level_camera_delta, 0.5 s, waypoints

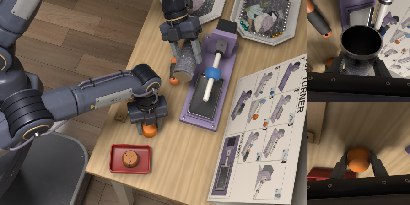R 3 1080 389, 6 97 -25, 97 0 23, 49. L 119 951 559, 30 72 -63, 79 -56 -26, 56. Camera 1948, 1 92 40, 100 -2 0

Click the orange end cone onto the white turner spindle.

R539431501559499480490 L500500500500500500490
